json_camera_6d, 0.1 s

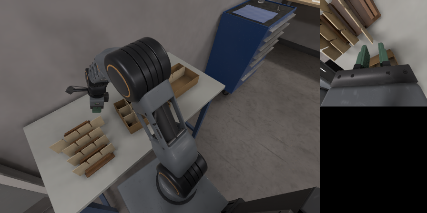R -298 4 689, -32 61 72, -27 -79 55, 26. Base. Camera 698, 0 -61 -79
{"arm": {"position": [-0.298, 0.004, 0.689], "rotation": [-0.909, 0.021, -0.416, -0.270, -0.789, 0.551], "gripper": 0.026}, "base": [0.000, 0.000, 0.000]}

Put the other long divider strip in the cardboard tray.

{"arm": {"position": [-0.332, 0.031, 0.674], "rotation": [-0.809, 0.182, -0.560, -0.511, -0.690, 0.513], "gripper": 0.026}, "base": [0.000, 0.000, 0.000]}
